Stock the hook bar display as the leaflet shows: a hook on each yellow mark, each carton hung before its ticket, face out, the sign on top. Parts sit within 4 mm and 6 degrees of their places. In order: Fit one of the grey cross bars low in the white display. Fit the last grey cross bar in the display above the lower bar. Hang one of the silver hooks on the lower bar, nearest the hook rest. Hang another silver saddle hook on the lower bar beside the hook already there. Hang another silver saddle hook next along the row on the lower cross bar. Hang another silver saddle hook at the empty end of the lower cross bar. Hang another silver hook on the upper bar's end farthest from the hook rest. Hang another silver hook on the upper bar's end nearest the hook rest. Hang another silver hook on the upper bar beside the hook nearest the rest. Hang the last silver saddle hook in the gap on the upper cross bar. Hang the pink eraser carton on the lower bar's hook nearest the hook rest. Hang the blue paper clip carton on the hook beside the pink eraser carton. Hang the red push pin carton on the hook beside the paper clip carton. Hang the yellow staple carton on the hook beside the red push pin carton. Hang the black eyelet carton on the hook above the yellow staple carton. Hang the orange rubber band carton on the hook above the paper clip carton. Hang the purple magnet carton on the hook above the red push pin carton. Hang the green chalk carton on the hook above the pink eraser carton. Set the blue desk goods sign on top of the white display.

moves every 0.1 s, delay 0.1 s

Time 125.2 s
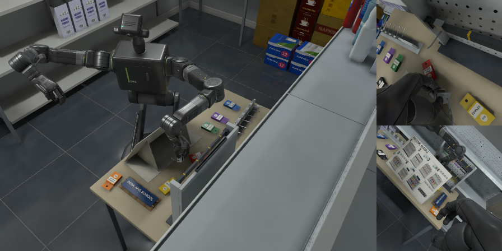C544 R342726529508600497591492459030t515537624i521583625m500583626r491533567l481534561e300711606 L485770474463592484421460453010t519441616i522415626m504418627r491467567l480466560e529714532

L505504487501517491500
L505504487501518491500
L505503488502518491500
L505502490502518491500
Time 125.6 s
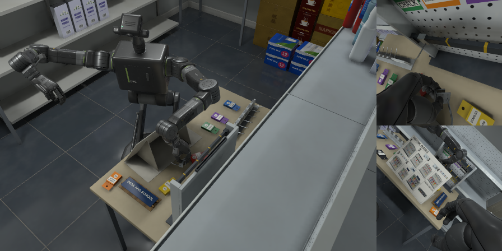C544 R342726529508600497591492459030t515537624i521583625m500583626r491533567l481534561e300711606 L487772469472596493408471473010t519441616i522415626m504418627r491467567l480466560e524714529

L504500491503517491500
L504499492503517491500
L505498492503517491500
L505497493504517490500
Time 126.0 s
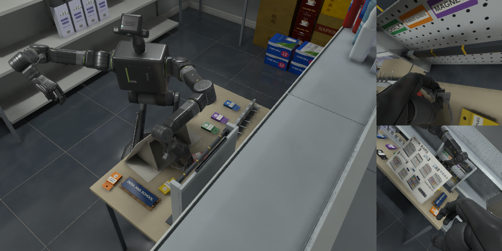C544 R342726529508600497591492459030t515537624i521583625m500583626r491533567l481534561e300711606 L489773466483598503402483495010t519441616i522415626m504418627r491467567l480466560e519714527

L505496495504517490500
L506495496505517490500
L507494497506516490500
L508493497506516490500
